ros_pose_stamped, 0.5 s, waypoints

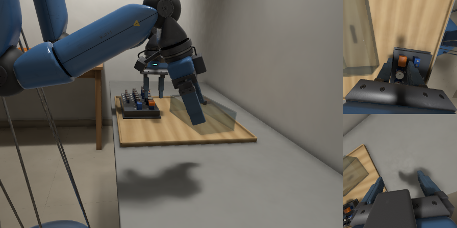R 472 -221 938, 42 -1 -91, -29 -95 -12, 94. L 438 163 865, 1 -13 -99, -100 4 -1, 41. Base. Camera 272 -781 1121, 23 92 -32, 97 -22 7
right_pose: {position: {x: 0.4715, y: -0.2211, z: 0.9384}, orientation: {x: -0.965, y: 0.155, z: -0.211, w: 0.029}}
right_gripper: {position: 0.0940}
left_pose: {position: {x: 0.4377, y: 0.1628, z: 0.8647}, orientation: {x: 0.692, y: -0.719, z: 0.048, w: 0.042}}
left_gripper: {position: 0.0413}
base: {forward: 0.0000, left: 0.0000, turn_left: 0.000}

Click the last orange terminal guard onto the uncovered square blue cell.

right_pose: {position: {x: 0.4719, y: -0.2210, z: 0.9382}, orientation: {x: -0.965, y: 0.155, z: -0.211, w: 0.029}}
left_pose: {position: {x: 0.5565, y: 0.2369, z: 0.8859}, orientation: {x: 0.461, y: -0.887, z: 0.034, w: -0.003}}
base: {forward: -0.0001, left: 0.0001, turn_left: 0.000}
